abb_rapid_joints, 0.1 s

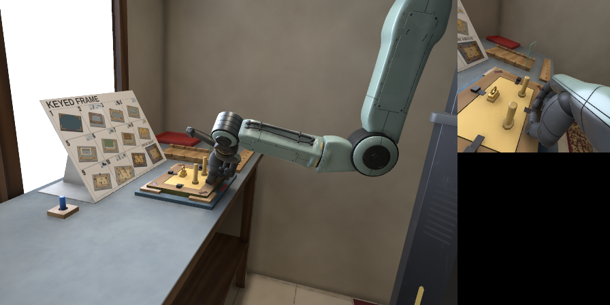R joints -52 -1 101 -42 -91 102, 466 277 15, 26 15 -95, 66 -74 7, 2, tips 23 41 129, 24 71 131, 8 52 90, -13 48 80. Torso joints 703. Base. Camera -338 679 374, 84 -47 -28, -47 -88 7
MoveAbsJ [-52.3,-0.5,101.1,-42.3,-90.6,101.9], vmax, fine, tool0;
g_MoveTo 1.7;
Set_thumb [22.7,40.9,128.9];
Set_index [24.2,71.0,130.7];
Set_middle [7.9,52.4,89.7];
Set_ring [-13.2,48.4,79.8];
Set_torso [703.4];
Set_base [0.0,0.0,0.0];

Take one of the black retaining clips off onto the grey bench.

MoveAbsJ [-52.3,-0.6,101.1,-42.4,-90.4,101.7], vmax, fine, tool0;
g_MoveTo 0.0;
Set_thumb [23.7,48.9,124.3];
Set_index [26.2,59.7,125.2];
Set_middle [7.9,51.4,85.8];
Set_ring [-13.2,48.4,75.8];
Set_base [-0.1,0.0,0.0];
